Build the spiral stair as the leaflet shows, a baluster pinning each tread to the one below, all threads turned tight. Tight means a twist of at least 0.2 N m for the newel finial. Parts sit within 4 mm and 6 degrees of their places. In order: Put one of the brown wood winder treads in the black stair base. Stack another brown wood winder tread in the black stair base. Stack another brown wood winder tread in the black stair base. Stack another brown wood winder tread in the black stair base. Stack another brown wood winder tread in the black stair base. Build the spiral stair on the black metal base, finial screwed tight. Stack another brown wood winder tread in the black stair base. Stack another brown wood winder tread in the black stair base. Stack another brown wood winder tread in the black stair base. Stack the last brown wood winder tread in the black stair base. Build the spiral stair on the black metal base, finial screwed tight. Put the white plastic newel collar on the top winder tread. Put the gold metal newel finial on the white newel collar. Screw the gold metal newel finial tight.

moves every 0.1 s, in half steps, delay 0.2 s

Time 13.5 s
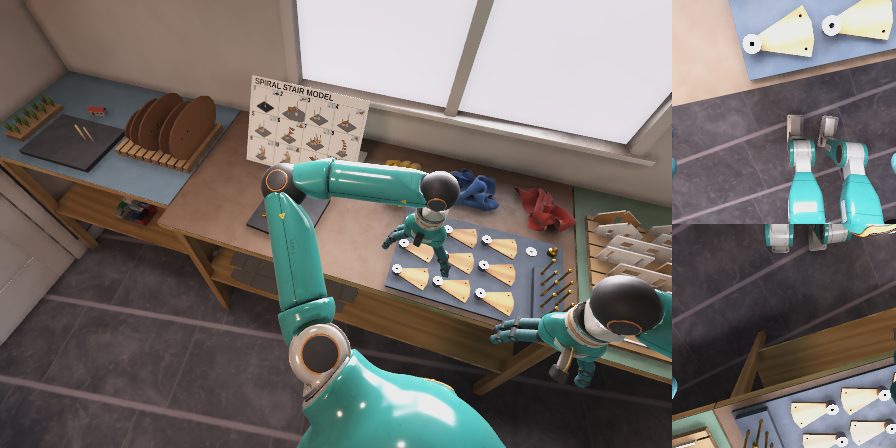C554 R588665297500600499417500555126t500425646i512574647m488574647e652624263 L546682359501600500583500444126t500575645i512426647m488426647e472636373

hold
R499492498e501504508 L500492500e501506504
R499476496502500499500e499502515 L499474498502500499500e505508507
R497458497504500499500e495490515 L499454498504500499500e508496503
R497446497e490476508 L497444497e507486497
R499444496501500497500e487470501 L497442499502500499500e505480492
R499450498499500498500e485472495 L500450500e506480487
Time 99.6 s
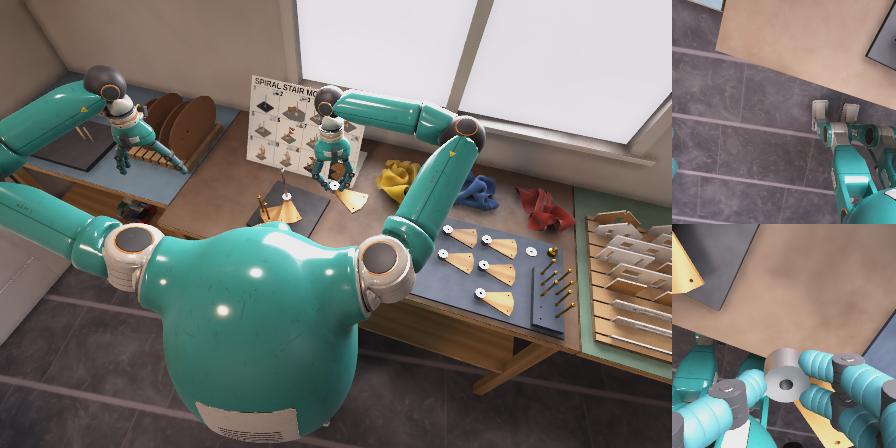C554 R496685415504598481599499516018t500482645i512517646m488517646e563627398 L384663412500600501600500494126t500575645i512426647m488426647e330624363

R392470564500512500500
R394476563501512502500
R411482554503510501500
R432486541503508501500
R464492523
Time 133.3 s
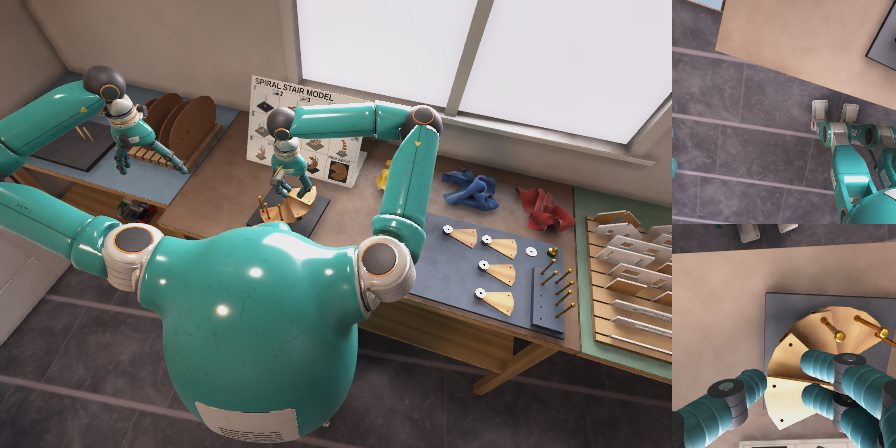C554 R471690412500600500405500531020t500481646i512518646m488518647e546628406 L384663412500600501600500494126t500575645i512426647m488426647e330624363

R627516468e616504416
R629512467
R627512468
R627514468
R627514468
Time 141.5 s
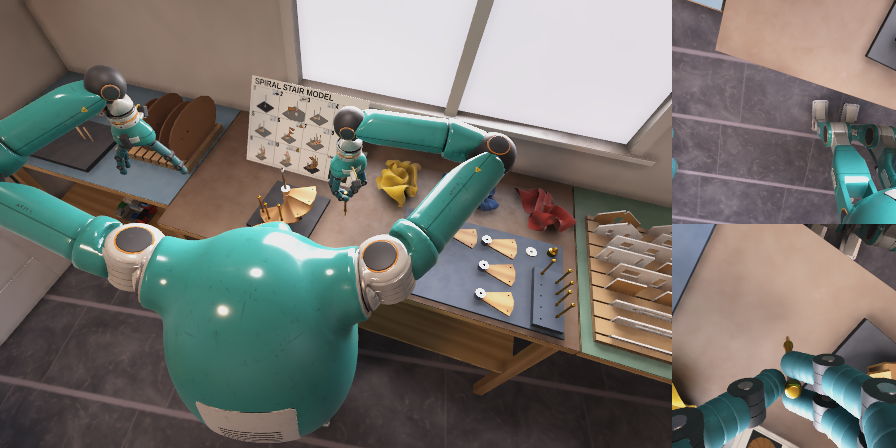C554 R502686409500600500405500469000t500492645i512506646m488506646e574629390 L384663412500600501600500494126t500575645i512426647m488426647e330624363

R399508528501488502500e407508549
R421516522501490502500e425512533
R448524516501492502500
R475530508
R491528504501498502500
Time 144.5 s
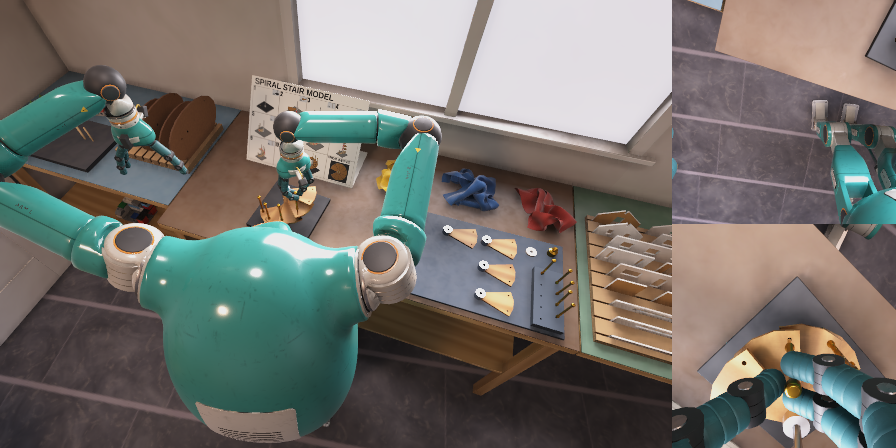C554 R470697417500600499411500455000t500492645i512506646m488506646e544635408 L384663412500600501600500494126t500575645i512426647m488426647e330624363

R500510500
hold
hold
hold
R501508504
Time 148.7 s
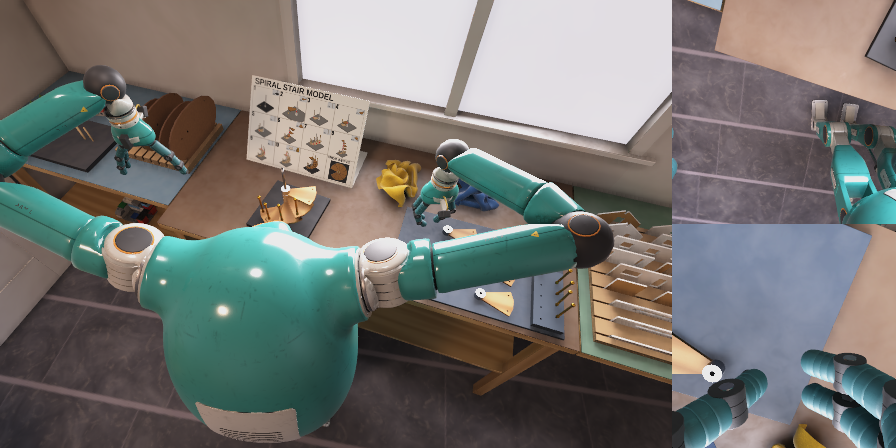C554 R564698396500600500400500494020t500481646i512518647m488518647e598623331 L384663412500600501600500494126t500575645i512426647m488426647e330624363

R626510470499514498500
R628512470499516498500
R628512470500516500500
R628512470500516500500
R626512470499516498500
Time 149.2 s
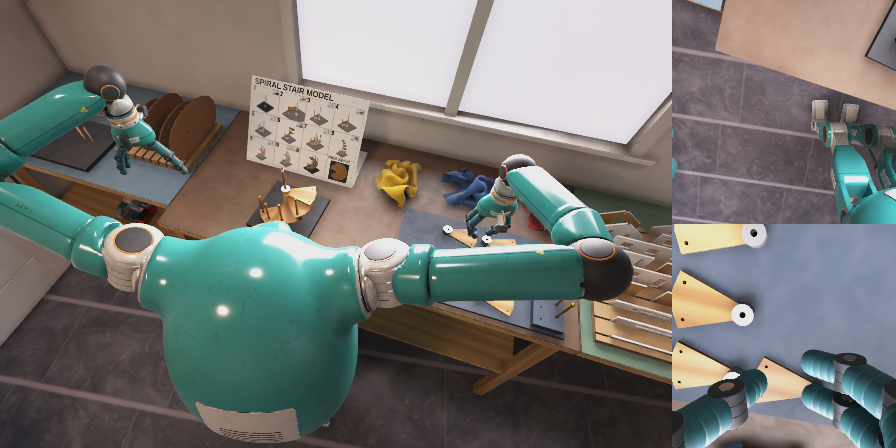C554 R599701388500600500400500509020t500481646i512518647m488518647e595619317 L384663412500600501600500494126t500575645i512426647m488426647e330624363

R626512470501516497500
R624512471501516497500
R621514470499514498500
R602518475500512500500
R575520484502510499500
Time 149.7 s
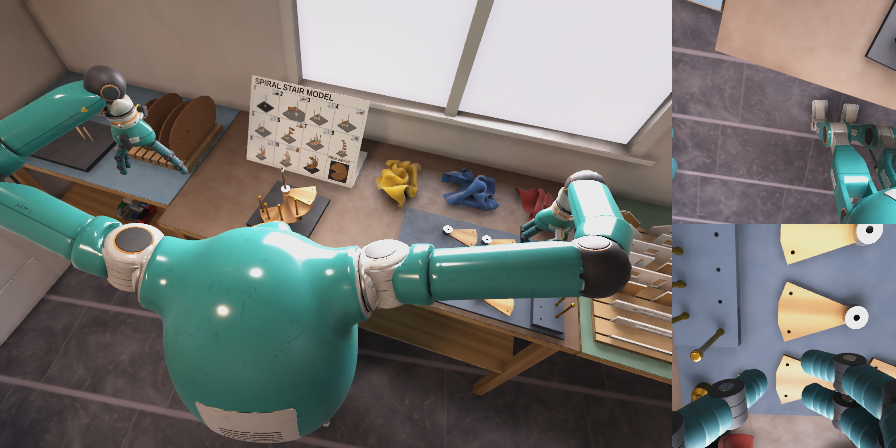C554 R633705380500600500403500524020t500481646i512518647m488518647e596621320 L384663412500600501600500494126t500575645i512426647m488426647e330624363

R539512491
R514504497
R500500500499500498500
hold
hold
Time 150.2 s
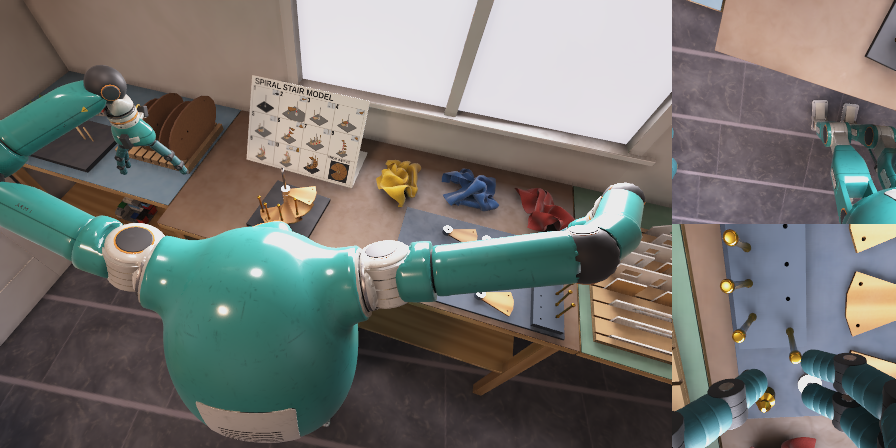C554 R651708376500600501405500531020t500481646i512518647m488518647e598625327 L384663412500600501600500494126t500575645i512426647m488426647e330624363

R498526501
R496552501
R496558501498500501500
R498548501
R500530500
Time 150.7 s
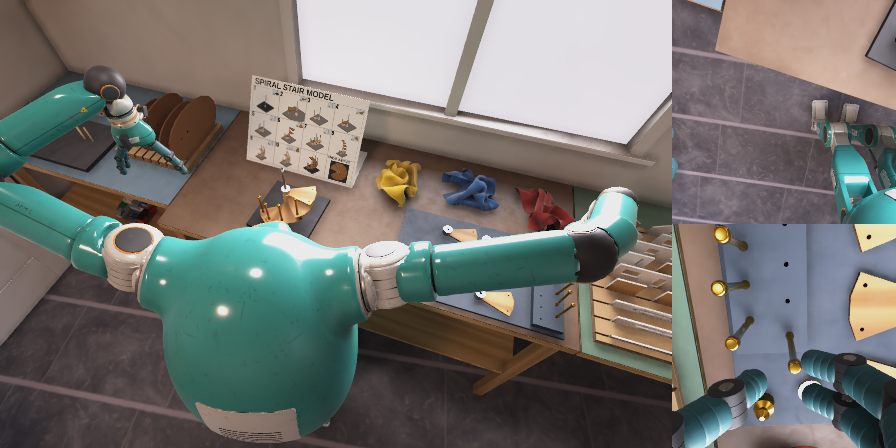C554 R650712376500600500405500531020t500481646i512518647m488518647e599626329 L384663412500600501600500494126t500575645i512426647m488426647e330624363

hold
R500500500
hold
Rt500508500i500494500m500494500
Rt500509500i500493500m500493500
Rt500510499i500493499m500493499
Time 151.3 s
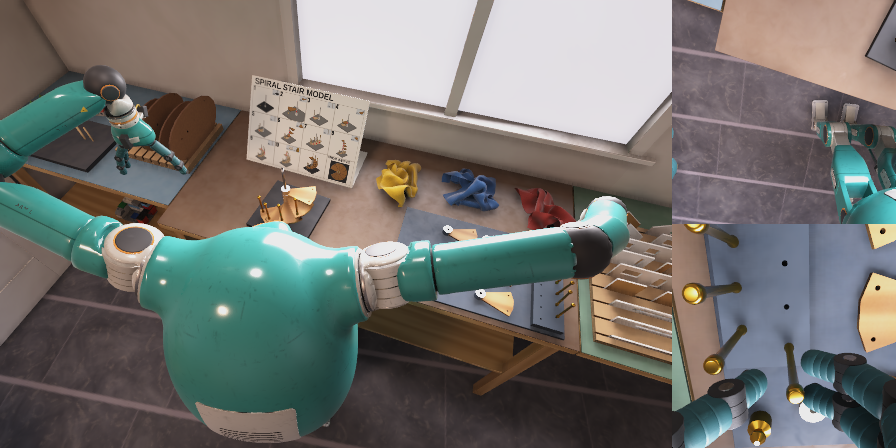C554 R650721376500600500405500531020t500481646i512518647m488518647e600628331 L384663412500600501600500494126t500575645i512426647m488426647e330624363

Ri500492499m500492499
Rm500494499
hold
hold
hold
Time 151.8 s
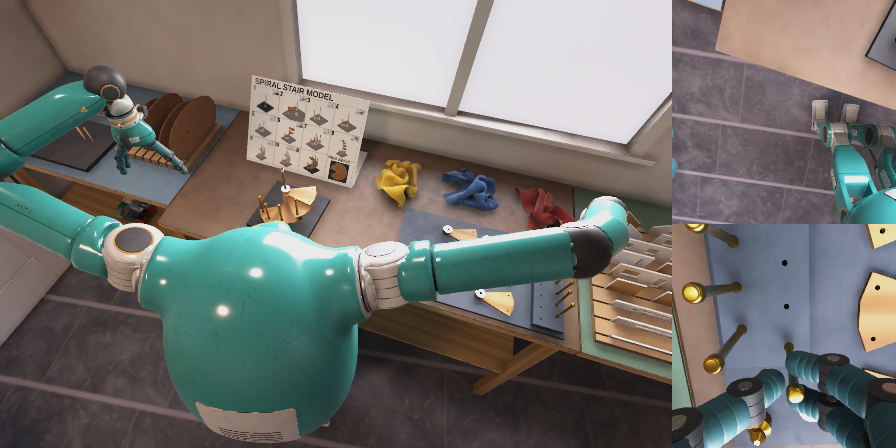C554 R650720376500600500405500531000t500492645i512508646m488508646e600628331 L384663412500600501600500494126t500575645i512426647m488426647e330624363

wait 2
R500492500
R500484500
R500476500
R500470500
R499460498
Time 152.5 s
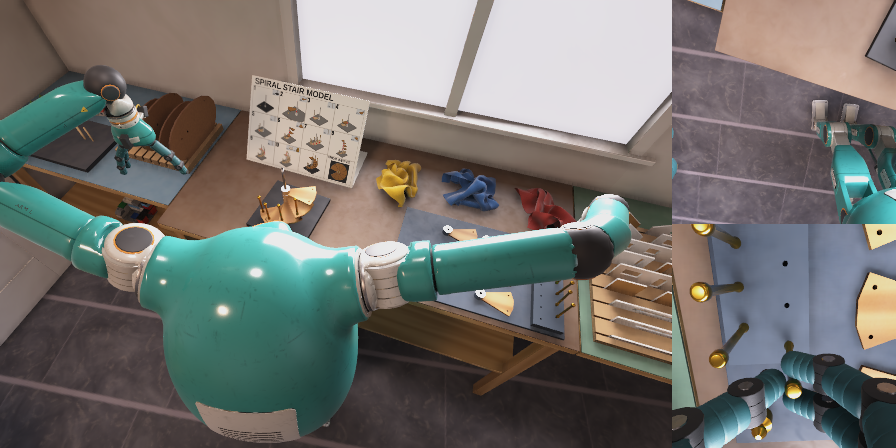C554 R650718376500600500405500531000t500493645i512507646m488506646e599628331 L384663412500600501600500494126t500575645i512426647m488426647e330624363

R494452500
R461456511500496500500
R427464522500490500500
R398472531500486500500e490484457
R385478534500486500500
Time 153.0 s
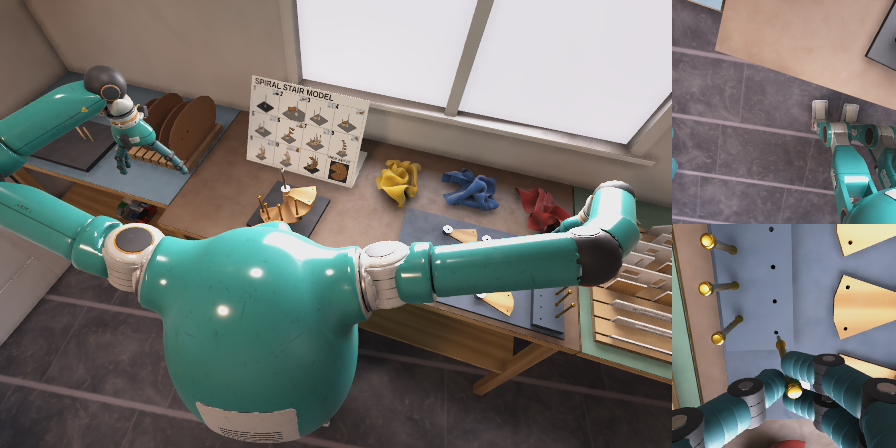C554 R644707377500600500404500528000t500493645i512507646m488506646e598624325 L384663412500600501600500494126t500575645i512426647m488426647e330624363

R379480536500484500500
R377480537499484503500
R375480538499484503500
R377480537501484502500
R379480536501484502500
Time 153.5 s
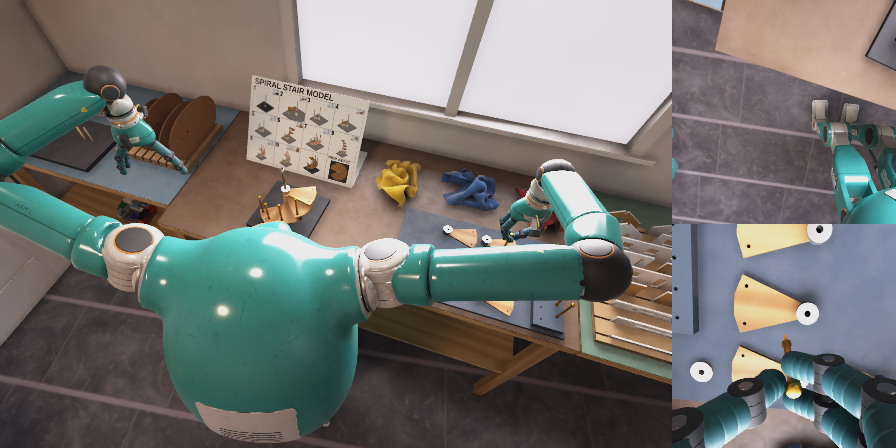C554 R612701387501600500401501514000t500493645i512507646m488506646e595620317 L384663412500600501600500494126t500575645i512426647m488426647e330624363

R377480537499484503500
R375480538498484501500
R377480537501484502500
R375480538501484502500
R377480537499484503500
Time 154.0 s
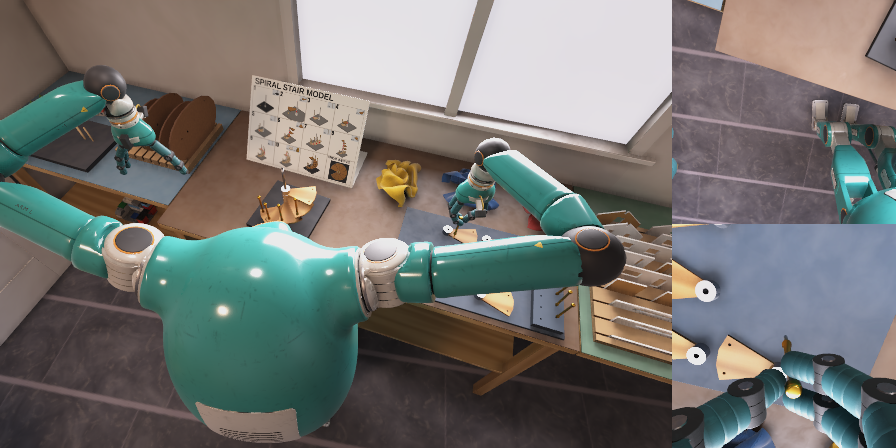C554 R579695397501600500400501499000t500493645i512507646m488506646e597621324 L384663412500600501600500494126t500575645i512426647m488426647e330624363

R378480539499484503500
R378482539501484502500e489516609
R377484537500484500500
R375484536500482500500
R375490538501484502500
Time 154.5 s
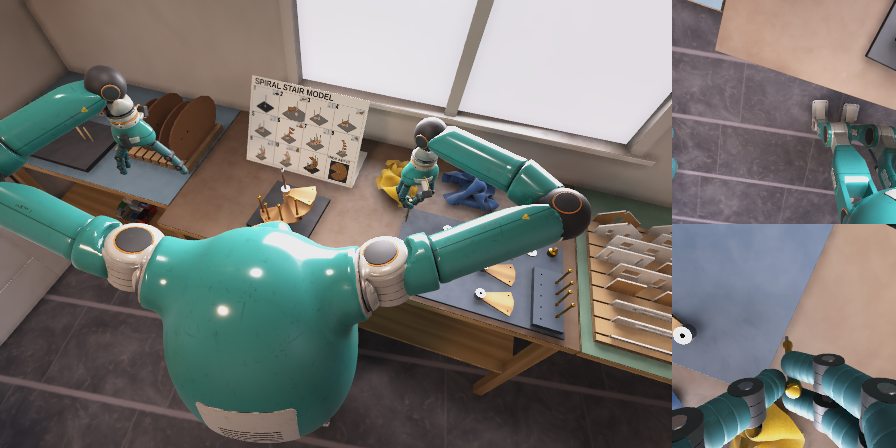C554 R545690407501600500401501484000t500493645i512507646m488506646e597627349 L384663412500600501600500494126t500575645i512426647m488426647e330624363

R375492538501484502500e437508619
R375492538501484502500
R375492536500484500500
R373488539501484502500
R377492537501484502500
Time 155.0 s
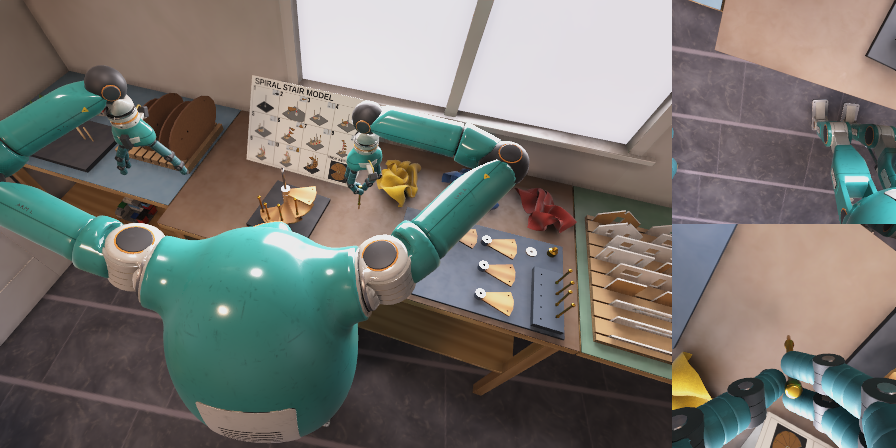C554 R512687417501600500405501469000t500493645i512507646m488506646e582630382 L384663412500600500600500494126t500575645i512426647m488426647e330624364

R394494531500486500500e406496562
R413496525500488500500e420494544
R436502518501490502500
R458512512501494502500
R475514508
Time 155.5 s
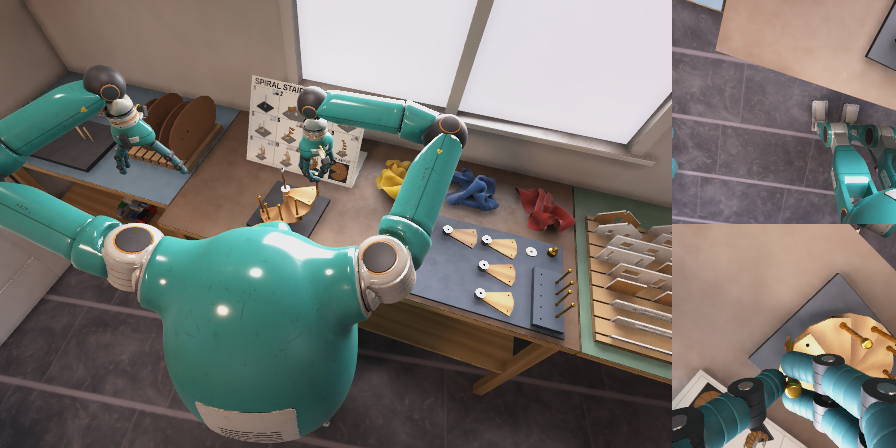C554 R483686425501600500410501457000t500493645i512507646m488506646e556630402 L384663412500600501600500494126t500575645i512426647m488426647e330624363

R487512505
R494512502
R496510501500498500500
hold
hold
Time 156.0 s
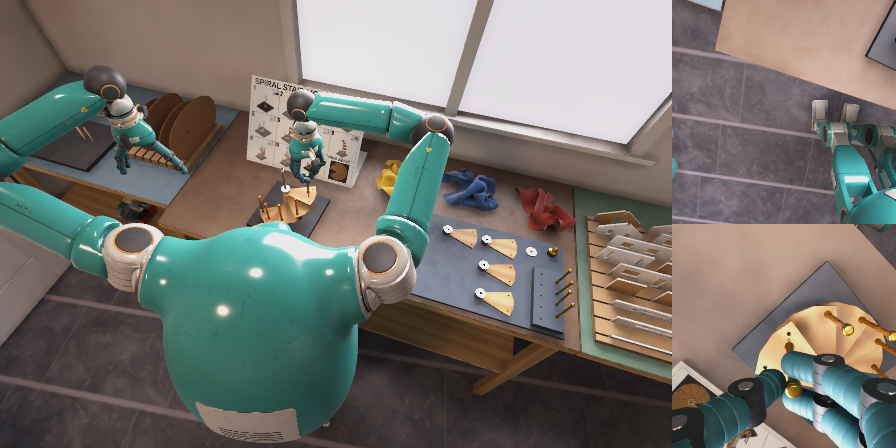C554 R478689427500600500411500455000t500493645i512507646m488506646e550632406 L384663412500600501600500494126t500575645i512426647m488426647e330624363

hold
R502502499
R502506499
R500508500
R500508500
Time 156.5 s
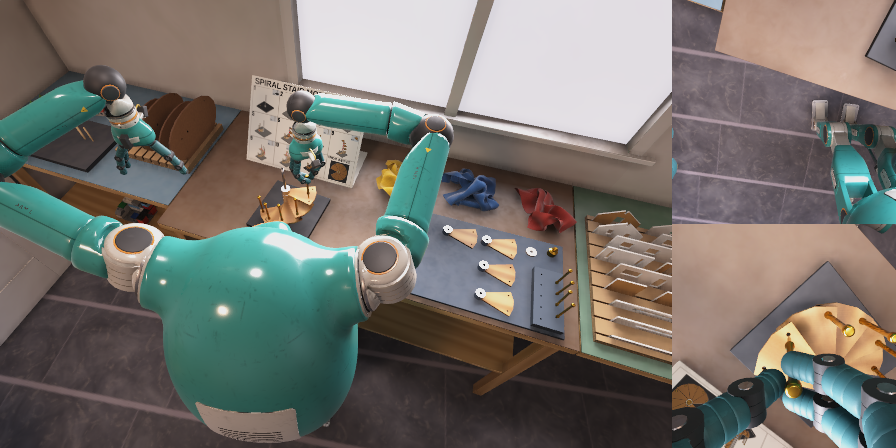C554 R478690427500600500411500454000t500493645i512507646m488506646e550632406 L384663412500600501600500494126t500575645i512426647m488426647e330624363

R500508500
hold
R500502500
hold
hold
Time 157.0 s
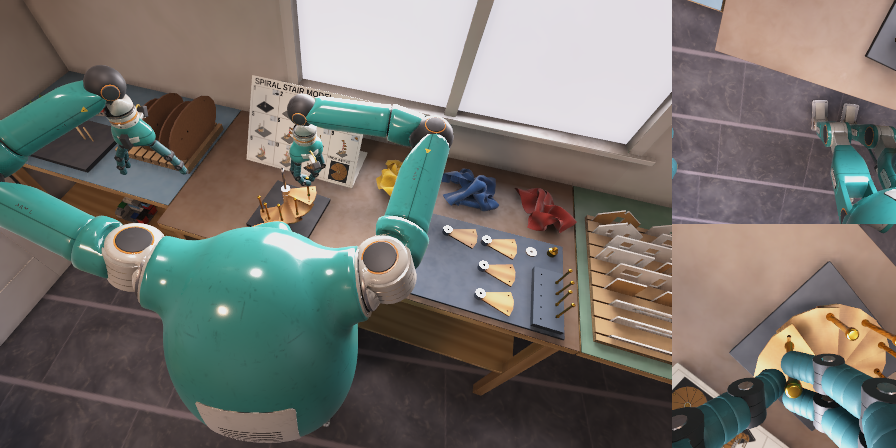C554 R478691427500600500411500454000t500493645i512507646m488506646e550633406 L384663412500600501600500494126t500575645i512426647m488426647e330624363

R500502500
hold
R500504500
R498506501
R498510501
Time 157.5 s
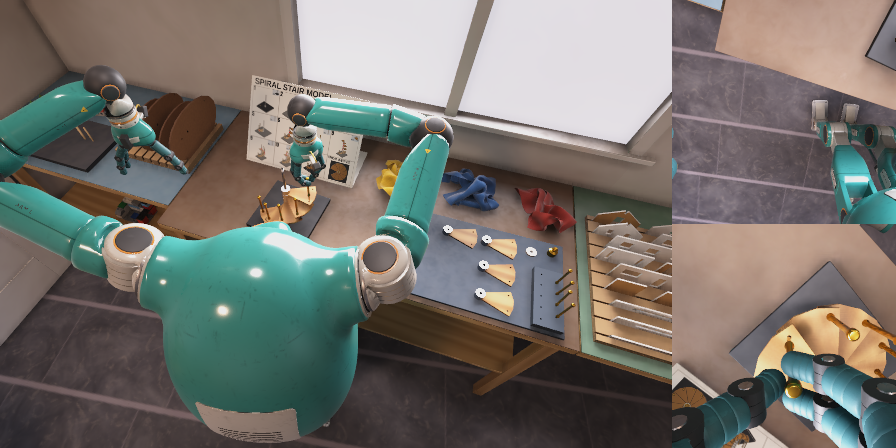C554 R478692427500600500411500454000t500493645i512507646m488506646e550634406 L384663412500600501600500494126t500575645i512426647m488426647e330624363

R499514503
R501510502
R500504500
hold
hold
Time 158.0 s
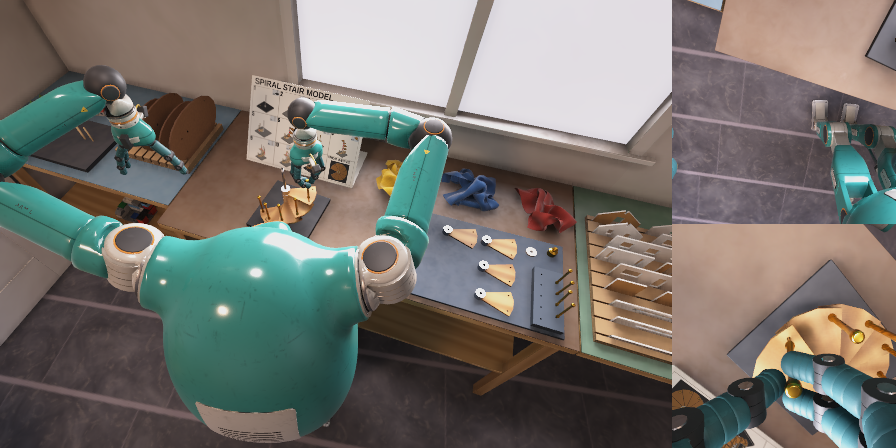C554 R478694427500600500411500454000t500493645i512507646m488506646e550635406 L384663412500600501600500494126t500575645i512426647m488426647e330624363

R501506504
R500514506
R500518504
R499516503
R499514498
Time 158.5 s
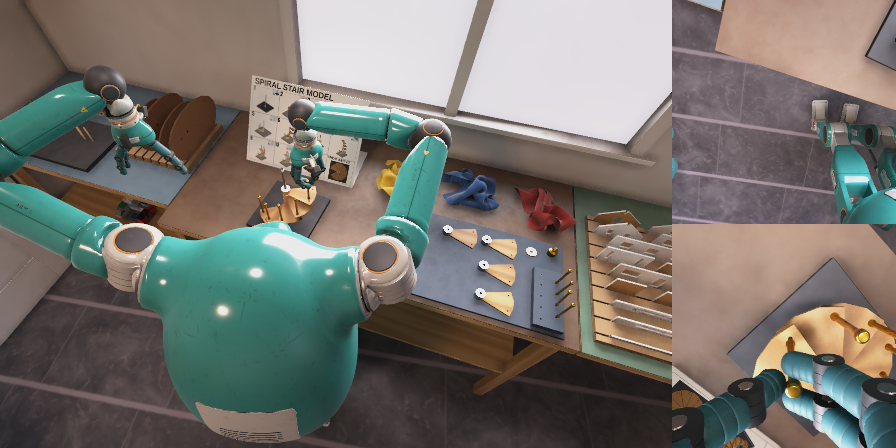C554 R478696428500600500411500454000t500493645i512507646m488506646e550636406 L384663412500600501600500494126t500575645i512426647m488426647e330624363

R500512496
R501508497
R502504499
hold
hold
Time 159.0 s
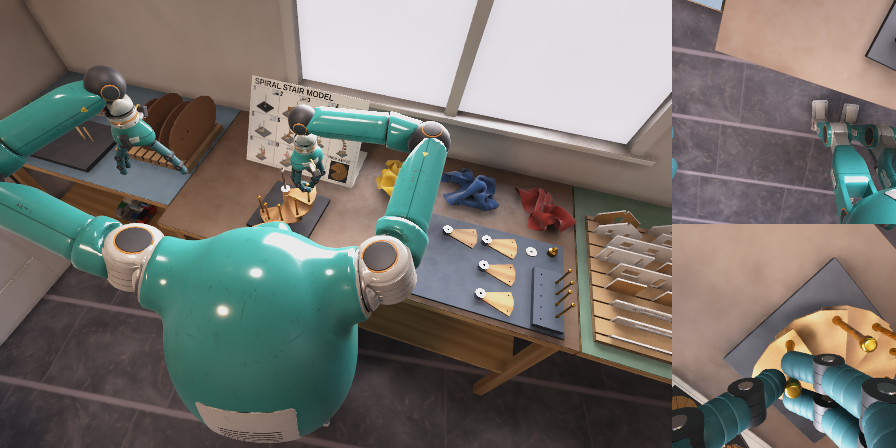C554 R478699427500600500411500454000t500493645i512507646m488506646e550638407 L384663412500600501600500494126t500575645i512426647m488426647e330624363

Rt500494501i500506501m500506501
R500502500t500488501i500511501m500512501
hold
Ri500507500
hold
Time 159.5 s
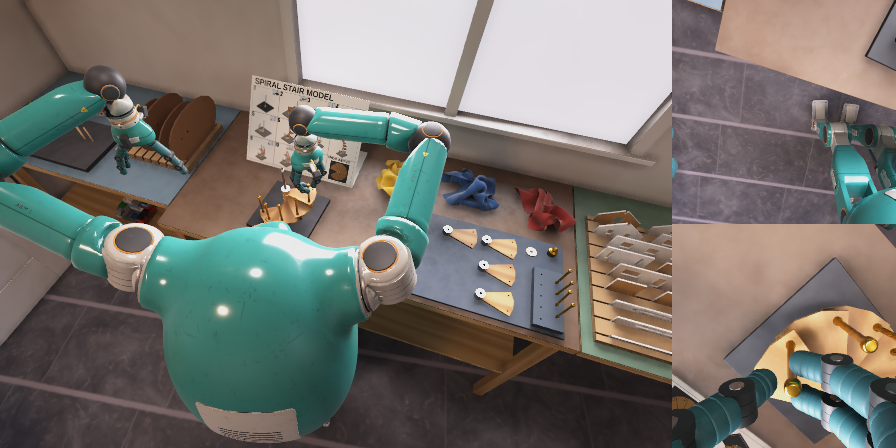C554 R478700427500600500411500454012t500485646i512513647m488514646e550638407 L384663412500600501600500494126t500575645i512426647m488426647e330624363

Rm500501500
R500496500t500496500i500504500m500504500
R499480498t500491500i500509500m500509500
R502462499500502500500
R508448499500506500500e508466493
R522442496501512502500e520462486
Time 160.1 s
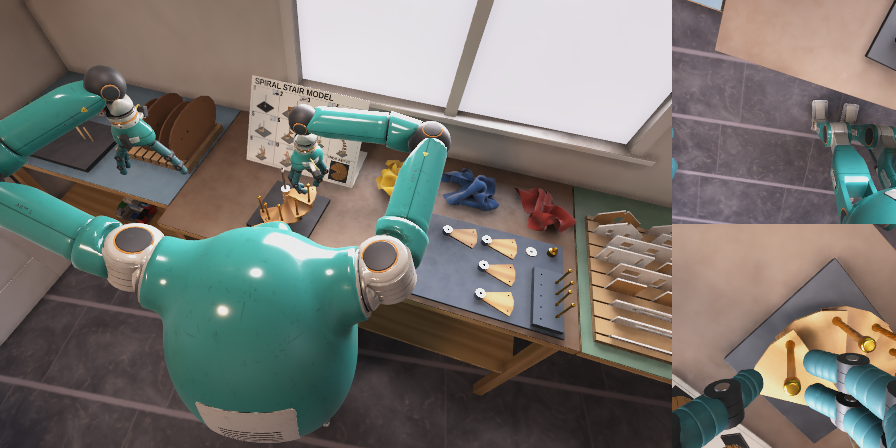C554 R478699427500600500411500454024t500479646i512520647m488520647e550637407 L384663412500600501600500494126t500575645i512426647m488426647e330624363

R555462492503530501500e551474471
R588490489504548500500e580488456
R613518486505562502500e597502441
R623538486505570502500e601508428
R627548485506574500500
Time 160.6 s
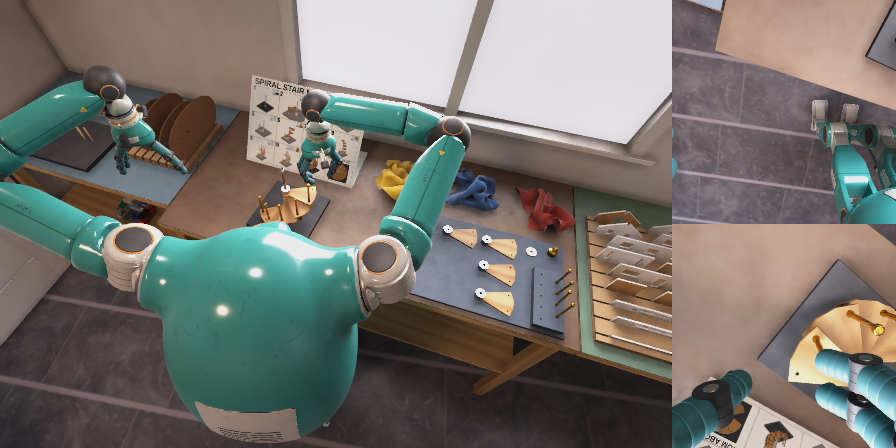C554 R489688426500600503403500475038t500472646i512527647m488527647e560630400 L384663412500600501600500494126t500575645i512426647m488426647e330624363

R625548484506574498500
R625550484506574498500
R625550486506574498500
R625548486505574496500
R625548484504574494500
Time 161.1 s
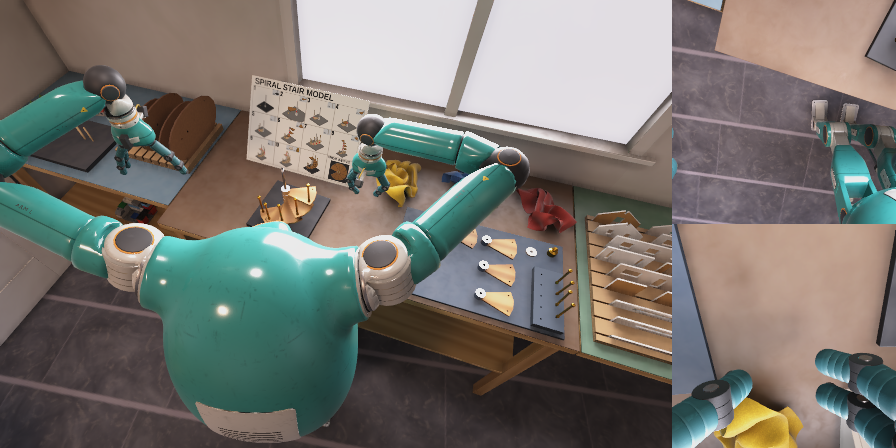C554 R523700422503600508409500542038t500472646i512527647m488527647e585633379 L384663412500600501600500494126t500575645i512426647m488426647e330624363

R625548484504572494500
R625548486504572494500e524496439
R624548488503574492500e519498450
R622548487502572493500e513502463
R603542488500560496500e509500473
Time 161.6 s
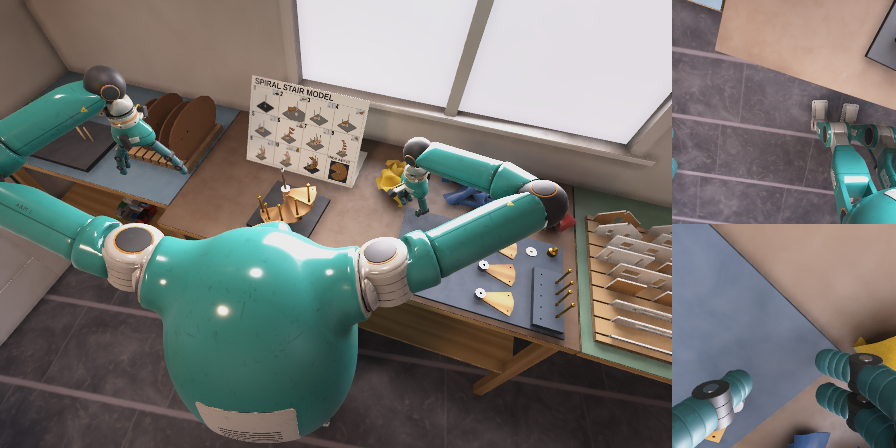C554 R557713418513599506457500590038t500472646i512527647m488527647e596634359 L384663412500600501600500494126t500575645i512426647m488426647e330624363

R580530490500546496500
R543514494500526496500
R514508497
hold
hold
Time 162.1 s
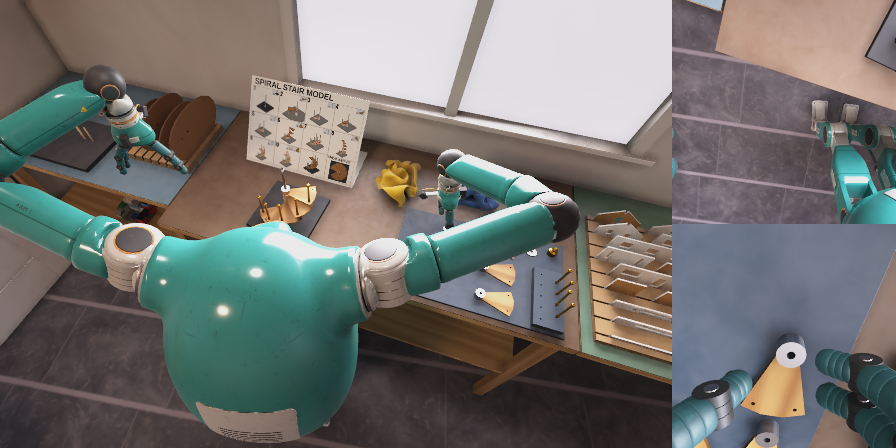C554 R581722415518598499505500600038t500472646i512527647m488527647e598635353 L384663412500600501600500494126t500575645i512426647m488426647e330624363

hold
hold
R498500501
R496500501
hold
hold
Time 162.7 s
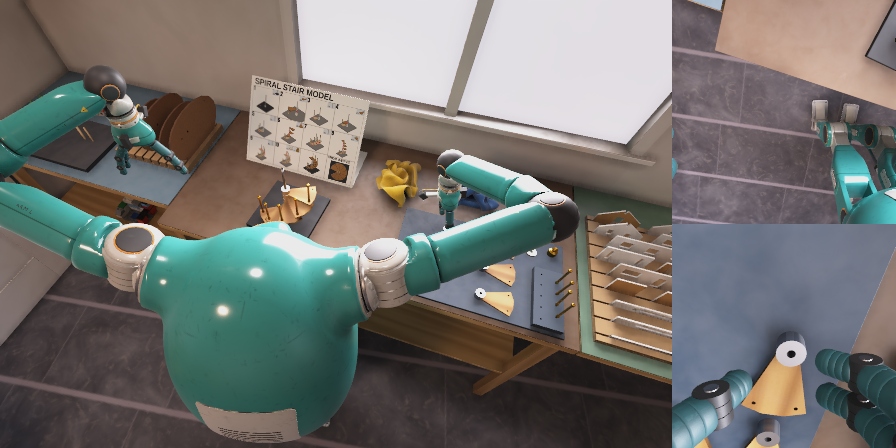C554 R581722415519598499505500600038t500472646i512527647m488527647e598635353 L384663412500600501600500494126t500575645i512426647m488426647e330624363

hold
R518530502t500503500i500498500m500498500
R532562505t500508498i500494499m500494499
R527572504t500504499i500497499m500497499
R514562503502500499500t500509497i500493498m500493498
R504540500t500497501i500501501m500501501
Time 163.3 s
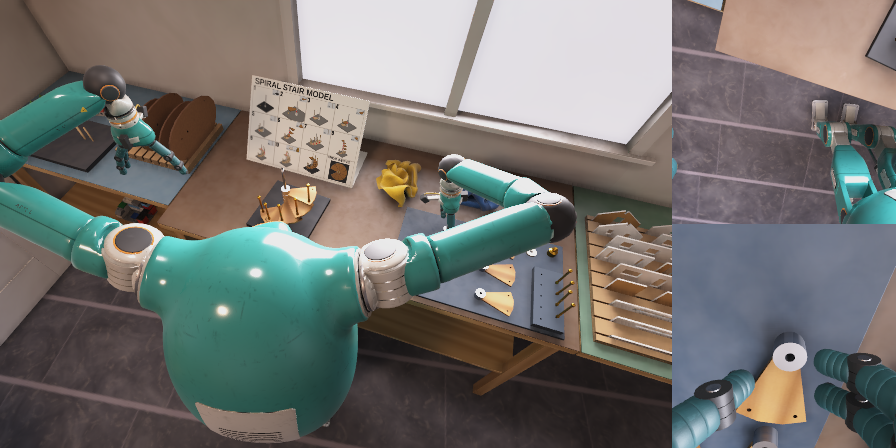C554 R584729415519598498505501600033t500475645i512525646m488525647e598637354 L384663412500600501600500494126t500575645i512426647m488426647e330624363

Ri500502501m500502501
R500500500
hold
hold
hold
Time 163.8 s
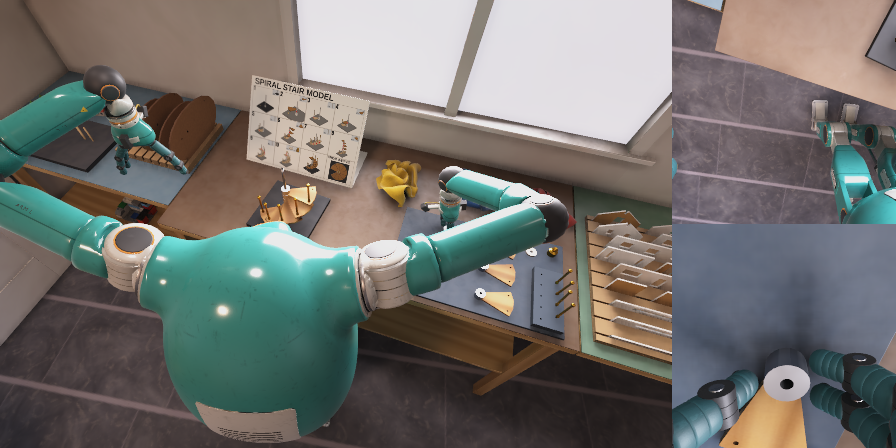C554 R586738415519598499505500600032t500475645i512524646m488524647e598641356 L384663412500600501600500494126t500575645i512426647m488426647e330624363

R500500500t500505500i500495500m500495500
R502502499
Rt500505500m500495500
R502502499t500505500i500495500m500495500
R500502500t500505500i500495500m500495500
Rt500503499i500498499m500498499
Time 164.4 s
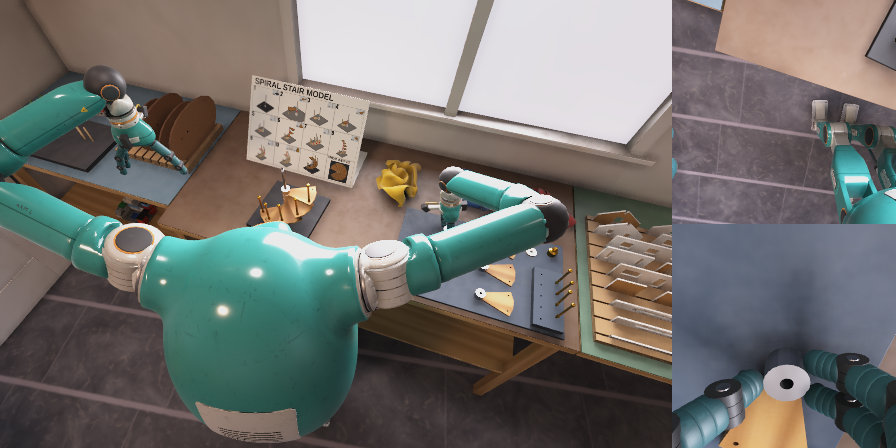C554 R586738415519598499505500600023t500480645i512519646m488519647e598641356 L384663412500600501600500494126t500575645i512426647m488426647e330624363

Rt500509496i500494497m500494497
Rt500515493i500489495m500489495
R500498500t500516493i500488496m500488496
R500492500i500487496m500487496
R500482500
R500470500t500515494
R496458501500498500500
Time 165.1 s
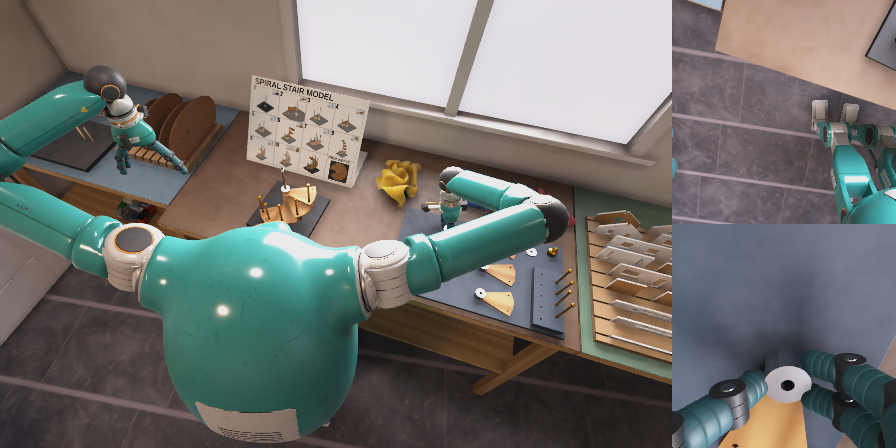C554 R586738415519598499505500600018t500482645i512518646m488517646e598641356 L384663412500600501600500494126t500575645i512426647m488426647e330624363

R480446504500496500500
R455438507500492500500
R423436511500488500500
R398438514500484500500
R386440516500482500500e482492548
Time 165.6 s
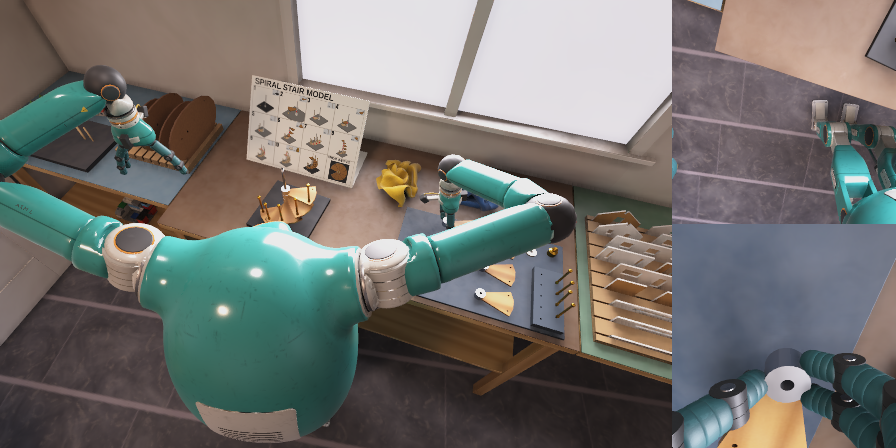C554 R582725416519598500502499600018t500482645i512518646m488517646e598636354 L384663412500600501600500494126t500575645i512426647m488426647e330624363

R384442517498480501500e476490559
R382440518498480501500
R382438518500482500500
R386442516500482500500
R386442516501480502500
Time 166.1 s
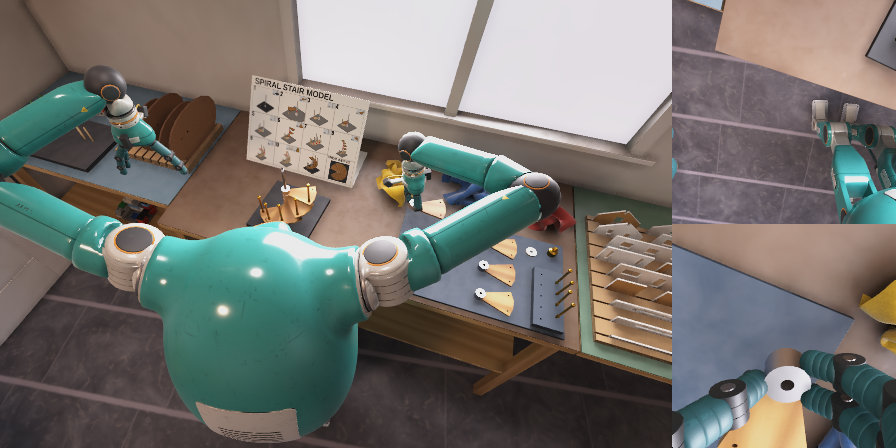C554 R552709421519598504485499599018t500482645i512518646m488517646e593634367 L384663412500600501600500494126t500575645i512426647m488426647e330624363

R384440517501480502500e437480576
R384440517498482501500e428474575
R384440515498482501500
R384442515500480500500
R382450518500480500500
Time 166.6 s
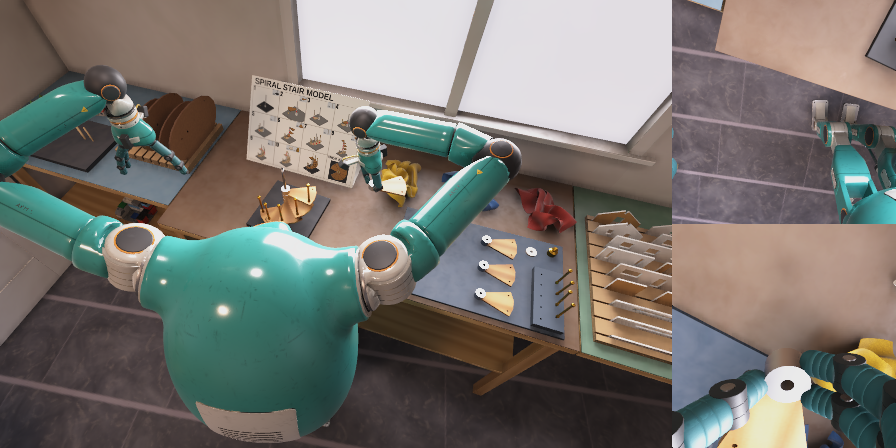C554 R521692425518598507468499595018t500482645i512518646m488517646e577630387 L384663412500600501600500494126t500575645i512426647m488426647e330624363

R379456519501480502500
R376462518501480502500
R375466516500482500500e389478539
R375472516500482500500e385478530
R376476518503482501500
